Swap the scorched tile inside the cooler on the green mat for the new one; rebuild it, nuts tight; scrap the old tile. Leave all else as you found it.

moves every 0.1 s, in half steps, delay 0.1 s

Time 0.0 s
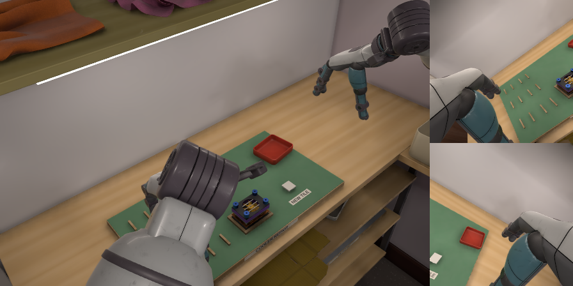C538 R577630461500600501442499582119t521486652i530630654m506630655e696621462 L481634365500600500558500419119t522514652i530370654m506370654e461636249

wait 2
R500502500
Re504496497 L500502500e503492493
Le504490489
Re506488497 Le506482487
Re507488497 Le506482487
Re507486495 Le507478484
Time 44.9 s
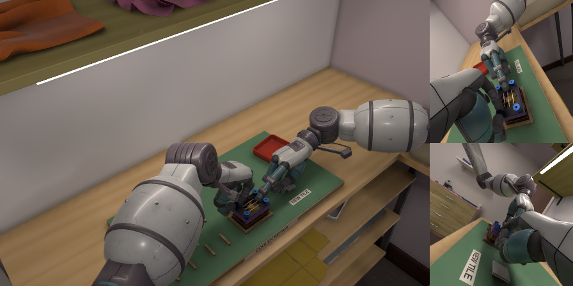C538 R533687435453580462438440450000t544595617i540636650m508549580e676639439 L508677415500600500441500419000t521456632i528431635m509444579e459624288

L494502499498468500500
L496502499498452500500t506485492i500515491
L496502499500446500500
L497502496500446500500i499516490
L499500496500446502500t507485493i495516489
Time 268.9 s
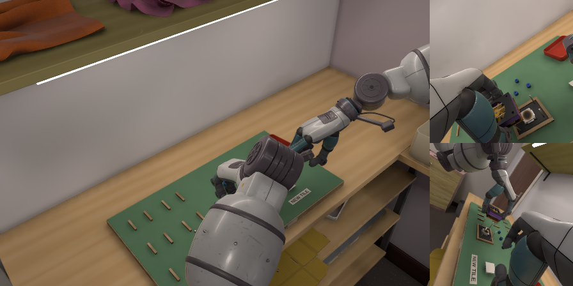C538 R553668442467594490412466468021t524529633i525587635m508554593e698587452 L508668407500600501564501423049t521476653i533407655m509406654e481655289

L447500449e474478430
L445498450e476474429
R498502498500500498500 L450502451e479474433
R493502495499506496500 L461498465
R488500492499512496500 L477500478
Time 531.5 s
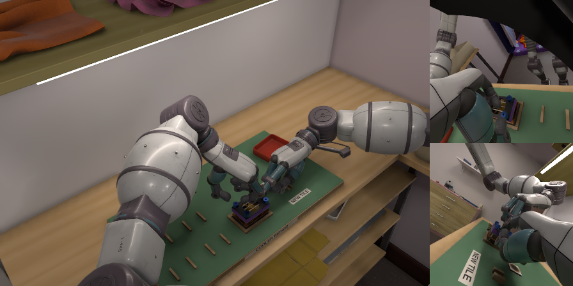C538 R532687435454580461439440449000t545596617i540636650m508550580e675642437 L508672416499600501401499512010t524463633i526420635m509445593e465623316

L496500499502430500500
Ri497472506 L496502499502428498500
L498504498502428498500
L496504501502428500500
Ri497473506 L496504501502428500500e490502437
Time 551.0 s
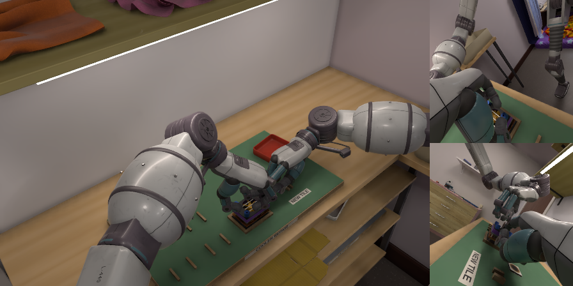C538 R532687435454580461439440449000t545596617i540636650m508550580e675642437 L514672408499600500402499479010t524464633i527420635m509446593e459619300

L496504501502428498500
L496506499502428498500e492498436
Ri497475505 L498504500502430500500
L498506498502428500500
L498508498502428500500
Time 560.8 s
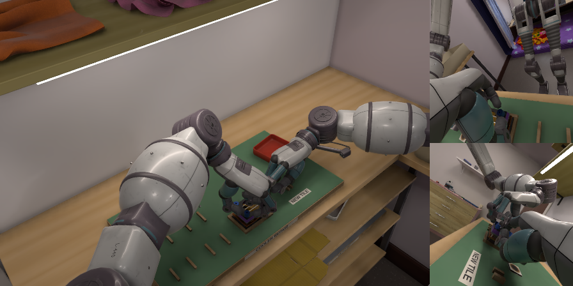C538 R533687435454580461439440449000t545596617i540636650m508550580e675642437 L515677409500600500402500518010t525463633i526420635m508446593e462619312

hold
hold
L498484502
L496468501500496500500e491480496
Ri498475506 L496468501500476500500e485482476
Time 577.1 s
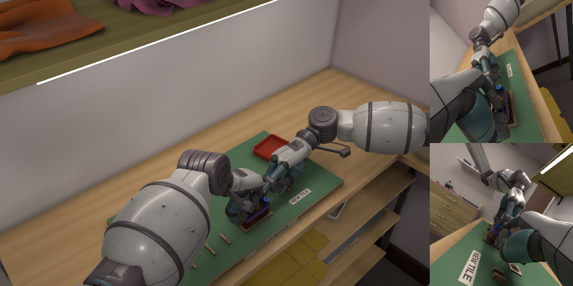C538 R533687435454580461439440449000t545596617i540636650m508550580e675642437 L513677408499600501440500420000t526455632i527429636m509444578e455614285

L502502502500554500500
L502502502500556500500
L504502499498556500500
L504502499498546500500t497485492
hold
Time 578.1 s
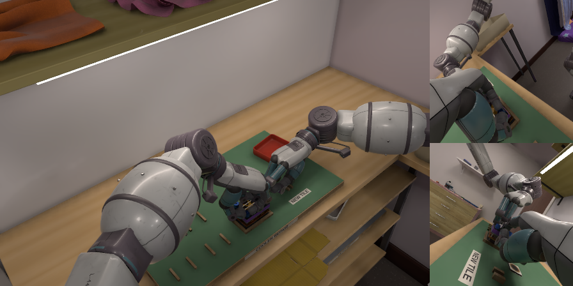C538 R533687435454580461439440449000t545596617i540636649m508550580e675642437 L514677409500600501407500463000t529456633i527428636m509444579e456614297

L501502496500542500500t495485492
L502502498498554500500e510494551
L502502500498556500500
L500502500498556500500
Ri497474506 L500502500498552500500
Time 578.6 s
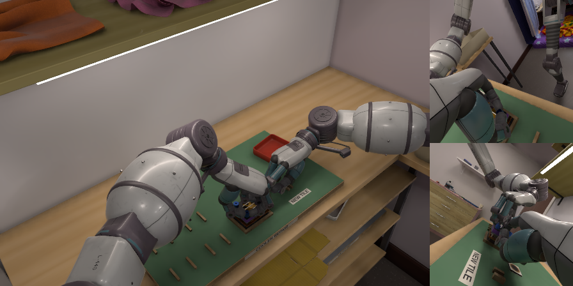C538 R533687435454580461439440449000t545596617i540636650m508550580e675642437 L514677408500600501400500494000t528455632i527428636m509444579e458613305

L500502502498534500500
hold
L498502500500504500500
Ri498474506 Lt496485493i504520487
hold
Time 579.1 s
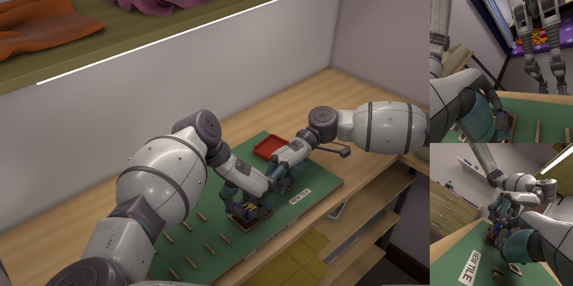C538 R533687435454580461439440449000t545596617i540636650m508550580e675642437 L515677408500600501402499518000t528455632i527428636m509444579e460613312

Lt498493497i502511494
Lt500500499i499500500
Lt500501500
Li500499500
Lt499501500
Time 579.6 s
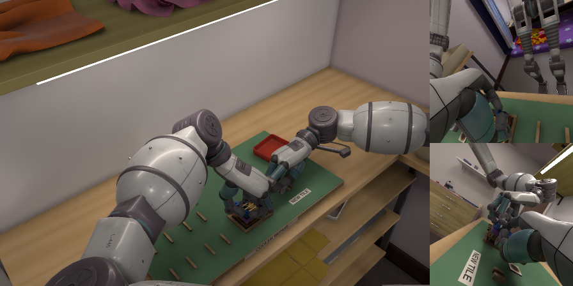C538 R533687435454580461439440449000t545596617i540636650m508550580e675642437 L515677408499600501402499519001t528457633i527427637m509444579e460613312

Lt499501500i500499499
Lt499506500i500495499m500500501
Lt497509500i499492498m500501506
Lt497507501i499493499m500502509
Lt498502501i500497500m500502509
Lm500500508
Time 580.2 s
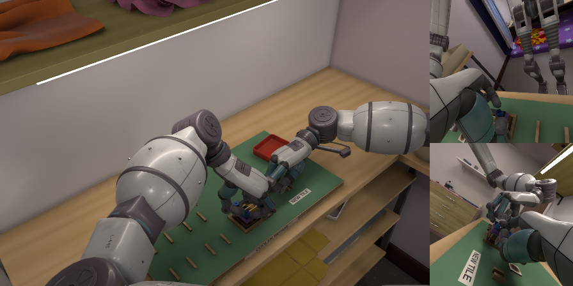C538 R532687435454580461439440449000t545596617i540636650m508550580e675642437 L515677408500600501402499519012t525465633i526419635m509446586e460613312

Lt499498500i500501500
Lt499499500i500501500m500499504
hold
hold
Ri497475506 L498484502
L497468505500496500500e491480498
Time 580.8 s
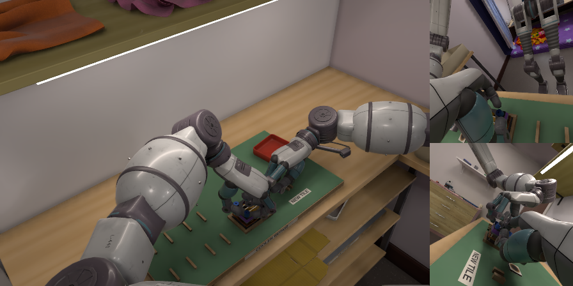C538 R533687435454580461439440449000t545596617i540636650m508550580e675642437 L515677408500600501402499519010t524463633i526420635m509446593e460613312

L493468507500476500500e486480482
L491484508500456500500
L489498508500440498500
L489502508500432498500
L488504511500428500500e485498436
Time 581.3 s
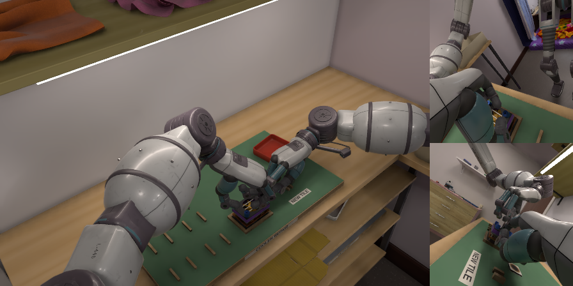C538 R533687435454580461439440449000t545596617i540636650m508550580e675642437 L513671410499600500401499487010t524463633i526420635m509446593e457611306

L488504512502428500500e486494438
L486504513502428500500e487492441
L488508511502428500500e489498445
L488506511502428500500e491498453
L488506512502428500500e494500458
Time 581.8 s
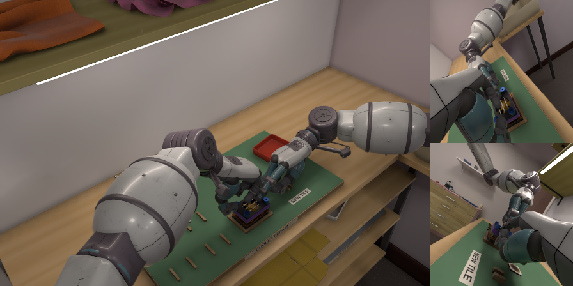C538 R533687435454580461439440449000t545596617i540636650m508550580e675642437 L510672412499600500427499432010t524463633i526420635m509446593e454610292

L488506512502428500500
L488504512502428500500
L490506510502428500500
L488506511502432502500
L492504510502454502500
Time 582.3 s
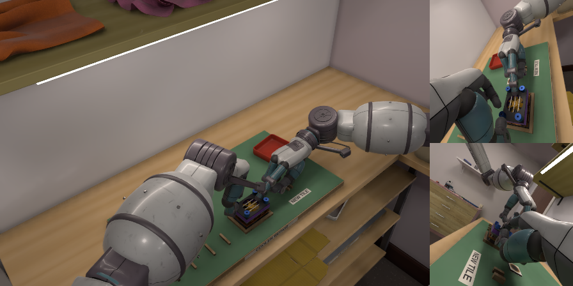C538 R533687435454580461439440449000t545596617i540636650m508550580e675642437 L508673414500600500480500402010t524463633i526420635m509446593e454612286

hold
hold
hold
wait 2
L498518502
L498532502
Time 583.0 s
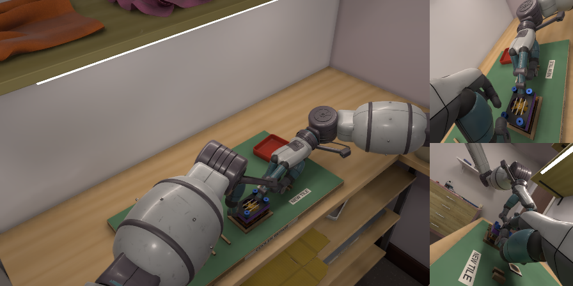C538 R533687435454580461439440449000t545596617i540636650m508550580e675642437 L507673415499600501494501400010t524463633i526420635m509446593e455616285

L500530500
hold
hold
L498502502
hold
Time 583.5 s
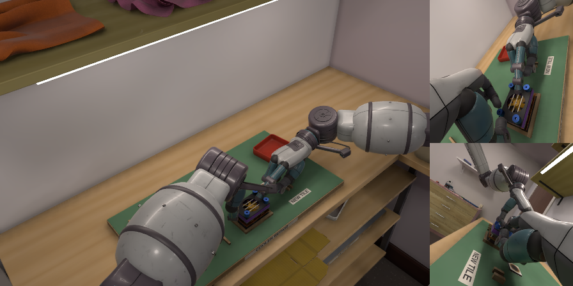C538 R533687435454580461439440449000t545596617i540636650m508550580e675642437 L507677415499600501494501400010t524463633i526420635m509446593e456618285

Lt500498500i500504500
Lt500496500i500505500
Li500505500
Lt500497500i501505500
Lt500497500i501505500
Li501505500
Lt500497500i500500499
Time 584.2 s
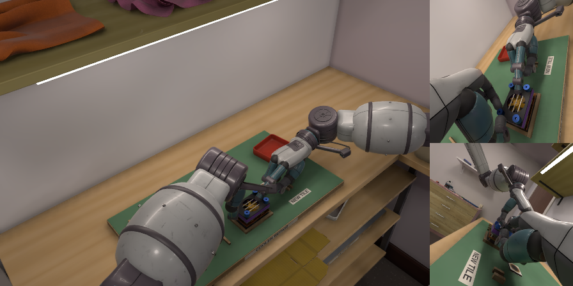C538 R533687435454580461439440449000t545596617i540636650m508550580e675642437 L507677415499600501494501400003t524459634i527426636m509446593e456618285

Lt500501499i500501499
Lt501494497i501507496m500500498
Lt502488493i503514493m500501496
Lt502483491i503518490
Lt502484492i503517490m500500496
Li501518490m500500496
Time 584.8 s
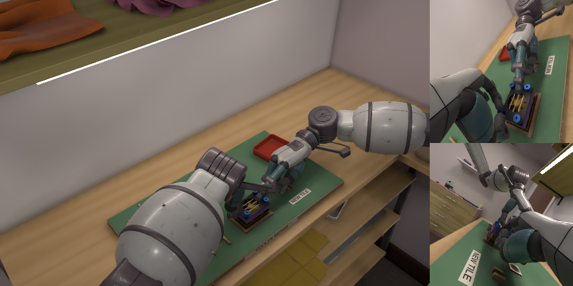C538 R532687435454580461439440449000t545596617i540636650m508550580e675642437 L506677415499600501494501400000t525456632i532429635m509447589e456618285

Lm500500496
Lm500500496
Lt504484493m500500496
hold
L498502502500502500500m500500496
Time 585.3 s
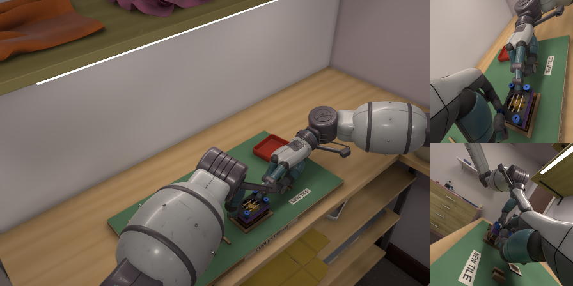C538 R533687435454580461439440449000t545596617i540636650m508550580e675642437 L507677415499600501494501400000t523456632i527429636m509446583e456618285

L498500502500520500500
L499500504500540500500
L499502504500552500500m500498498e486462511
L501502504500554500500
L501502504500554498500t501488494i503515491
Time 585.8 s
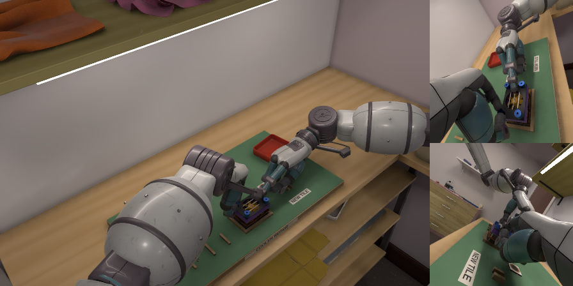C538 R532687435454580461439440449000t545596617i540636650m508550580e675642437 L507677415499600501467500405000t525456632i527429636m509445579e454614286

L503502504500552498500t501488494
L500502502500534498500t501486493i503516490
Li504517490
Lt501484492i502518489
hold
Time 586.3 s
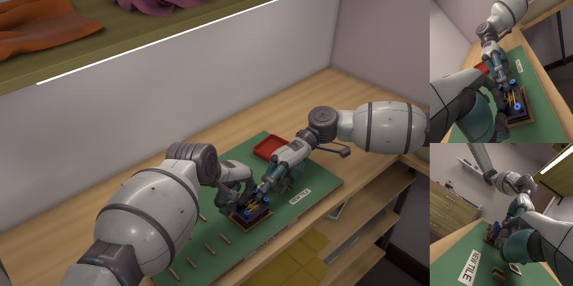C538 R532687435454580461439440449000t545596617i540636650m508550580e675642437 L507677416500600501442501419000t526456632i530429636m509444578e454610290

L496500503t501486493i503516490
Lt501490496i502513493
Lt501489495i502514492
Lt501487494i501516490
L494500503t501485493i503517489
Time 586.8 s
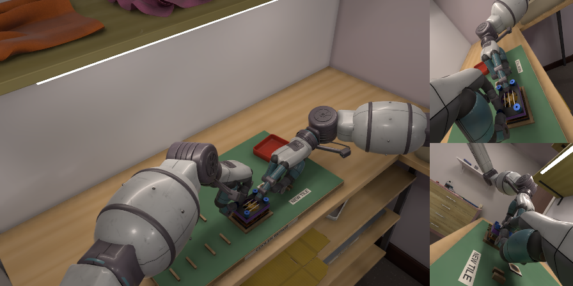C538 R533687435454580461439440449000t545596617i540636650m508550580e675642437 L507677416500600501442501419000t526456632i528429636m509444578e454610290

Lt501487494i501516490
Lt501485493i501517489
Lt501485492i502518488
hold
L496500503500512500500
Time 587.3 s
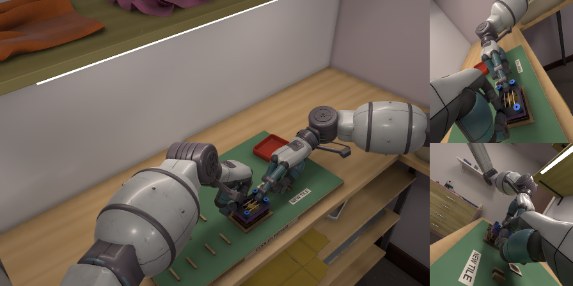C538 R533687435454580461439440449000t545596617i540636650m508550580e675642437 L507677416500600501442500419000t525456632i527429636m509444578e454610290

L496500503500532500500
Ri498474506 L497500505500548500500
L499500504498554500500
L499500504498556500500e509500545
L499500504500556500500
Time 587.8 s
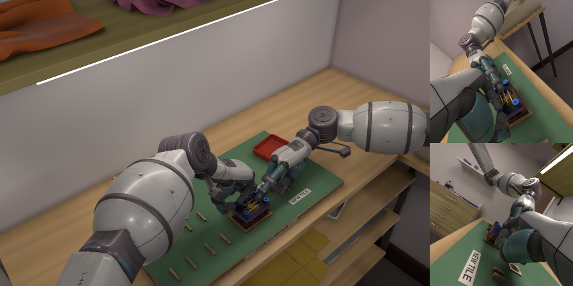C538 R532687435454580461439440449000t545596617i540636650m508550580e675642437 L507677416499600501419500441000t528456632i527429636m509444578e455611295

L500500502500544498500
L498500500500524498500
hold
L498500500
L498500500498502500500t496485493
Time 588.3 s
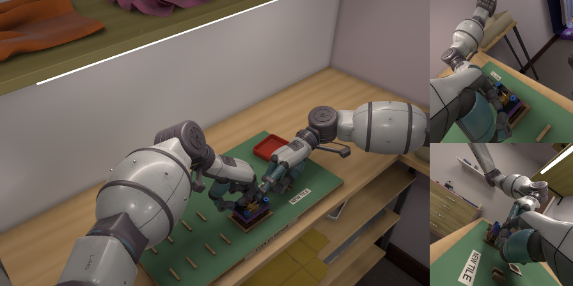C538 R532687435454580461439440449000t545596617i540636650m508550580e675642437 L508677416500600501407500462000t529456633i527429636m509444578e456611302

hold
hold
L498502500500522498500
L500502500500542498500e510498539
L500502502500554500500
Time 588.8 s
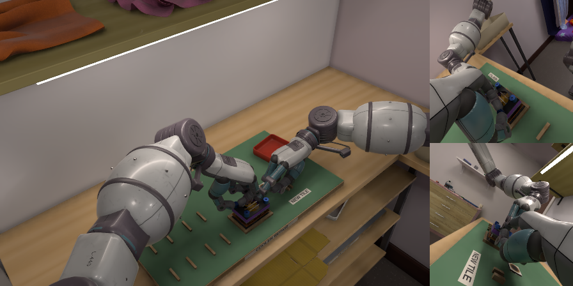C538 R533687435454580461438440449000t545596617i540636650m508550580e675642437 L508677416500600501404500471000t528456633i527428636m509444578e457611304

L501500504500556500500
L500500502498556500500
Ri497475507 L500500502498552500500
L500500500498534500500e509490537
hold
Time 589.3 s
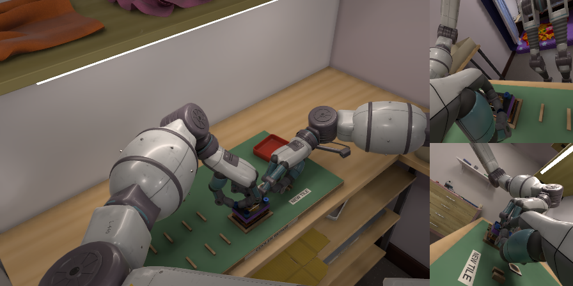C538 R533687435454580461439440449000t545596617i541637650m508550580e675642437 L509677416500600501401499515000t529455633i527429636m509444578e461611316

Lt495486493i504519487
Ri497475507
Ri497475506
Lt497493497i502511494
Lt501500500i499500500
Ri497474506 Lt500501500
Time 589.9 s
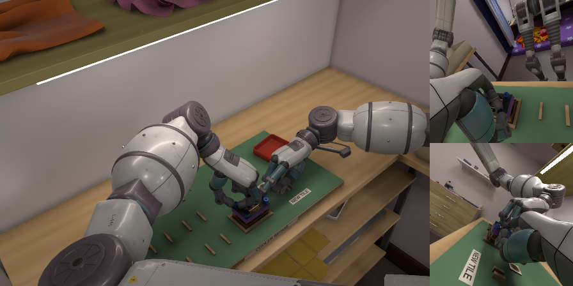C538 R533687435454580461439440449000t545596617i540637650m508550580e675642437 L509677416499600501402499518000t529456633i527428636m509444578e461610319

Ri497474506 Li500499500
Lt499501499i500500499
Ri497474505 Lt499501500i500500499
Lt499505500i499496499m500500501
Lt497508500i499492498m500501506
Lt497506500m500500507
Ri497474506 Lt497503500i500497499m500500507
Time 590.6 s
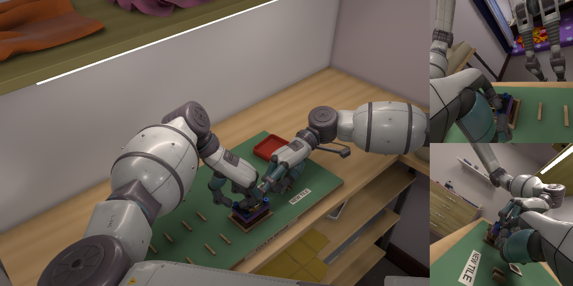C538 R532687435454580461439440449000t545596617i540636649m508550580e675642437 L508677416500600501402500518007t528461633i526422636m509444580e461610318

Lm500500507
Lt498499500m500501506
Lm500501506
hold
hold
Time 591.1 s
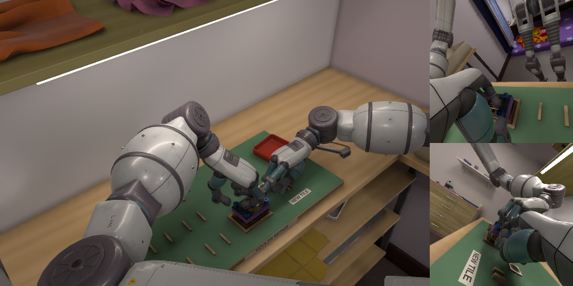C538 R532687435454580461439440449000t545596617i540636649m508550580e675642437 L508677416500600501402500518010t524463633i526419635m509446591e461610318

hold
Ri498474507
L501504504
hold
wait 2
L498480498
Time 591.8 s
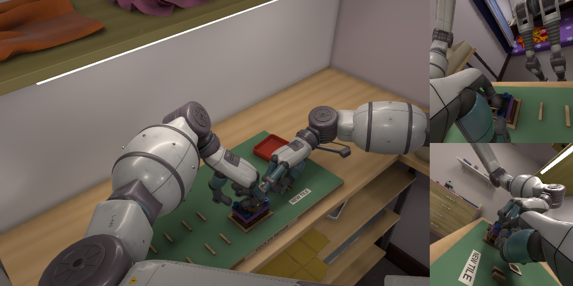C538 R533687435454580461439440449000t545596617i540636650m508550580e675642437 L509677416500600501402500518010t524463633i526419635m509446593e461610319

R500516500 L495462495500498498500
R500494502i497473506 L485454487504480487500
R502466500 L474466472505458475500
R512438500511500492500e526450528 L464474460507444464500e470520369
R522418498512500489500i497480503e535434534 L463472454511440461500e476520356
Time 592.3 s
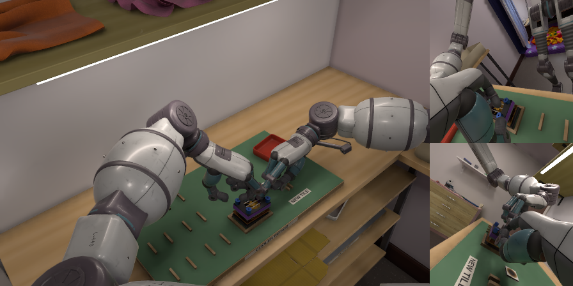C538 R533683435455581463437442448000t545596617i539620654m508550580e676641438 L506669413510599504400510500010t524463633i526419635m509446593e458610310

R531410494512500488500i500502500e539428531 L466474454511438461500e485520348
R533420492508500488500i501515497e535440524 L470476451511438461500e494522346
R522450496505500493500i502518496e523462514 L468478451511438461500e503518347
R508482498i502515497 L464482450509440464500e509508349
Ri502513496 L459486447504442479500e506482362
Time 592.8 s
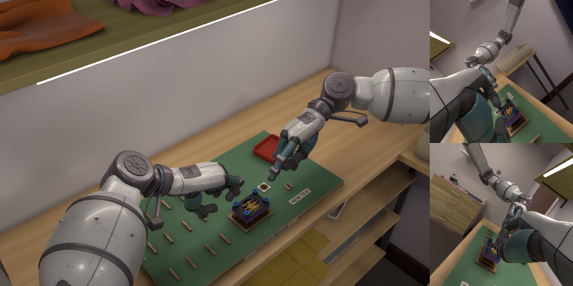C538 R539665434461587470433451445000t545596618i539626653m508550580e684626444 L499661402533591524421541454010t524463633i526419635m509446593e454614274

R498502500 L454490444495444497500e501450378
L451494438486444511500
L451492438483448516500
L467496457488466511500
L486500482
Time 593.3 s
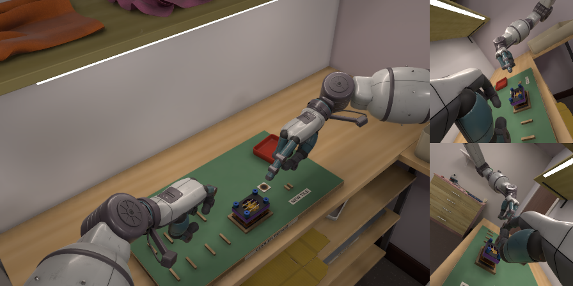C538 R539665434461587469433451444000t545596618i540636649m508550580e684626444 L487659388518594530450535421010t524463633i526419635m509446593e454601244

hold
L498502502500500500500
hold
L502500500
hold
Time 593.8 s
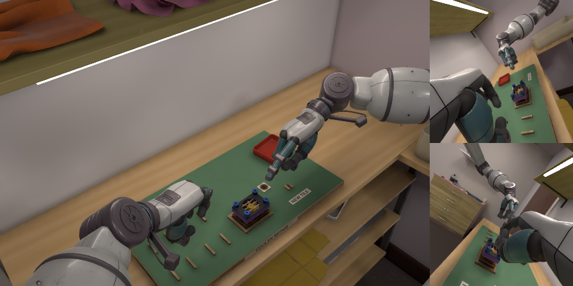C538 R539665434462587469433451445000t545596618i540636649m508550580e684626444 L486659387517594530452534419010t524463633i526419635m509446593e455598241

hold
hold
L500502498
hold
L502500498
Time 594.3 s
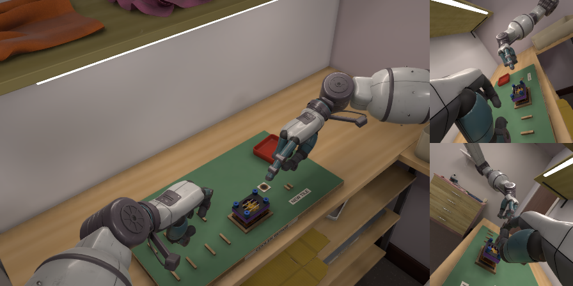C538 R539665434462587469433451445000t545596618i540636649m508550580e684626444 L486659387517594530452534419010t524463633i526419635m509446593e455598241

hold
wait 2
Rt500498502i499500501
Rt498481520i494498502m500500502
Rt492449535i489496503m501502506
Rt486417535i488494503m501502509
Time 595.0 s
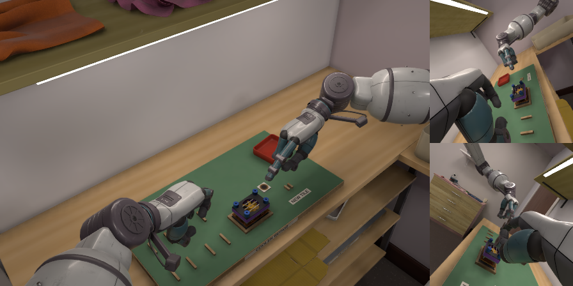C538 R539665434462587469433451444000t544592622i539636650m508550580e684626444 L486659387517594530452534419010t524463633i526419635m509446593e455598241

Rt484418519i488494502m501501507
Rt484438501i492496501m500502507
Rt489465494i495498500m500503505
hold
hold
